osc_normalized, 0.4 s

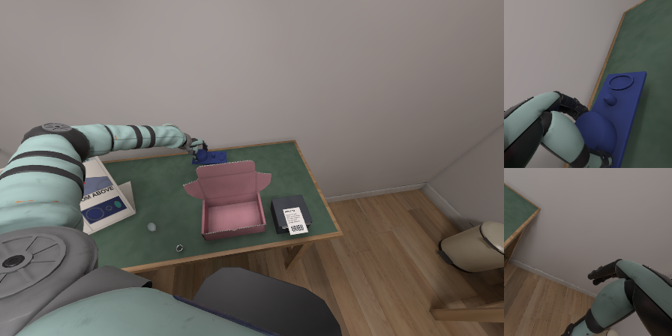R 345 -452 346, 0 0 -100, 100 0 0, 81, tips 13 -10 103, 18 89 104, 3 90 105. L 565 410 77, 0 1 -100, -99 15 0, 51, tips 13 -6 104, 18 -70 105, 3 -70 105. Base. Head 16 47. Camera 87 22 627, 63 19 -75, 27 -96 -1

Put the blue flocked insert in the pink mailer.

[0.000, 0.000, 0.000, 0.000, 0.000, 0.000, -1.00, 0.000, 0.000, 0.000, 0.000, 0.000, 0.000, 0.000, 0.000, 0.000, -0.177, -0.337, 0.320, -0.005, -0.004, -0.235, 0.09, 0.000, 0.000, 0.000, 0.000, 0.000, 0.000, 0.000, 0.000, 0.000, 0.000, 0.000, 0.000, 0.000, 0.000]
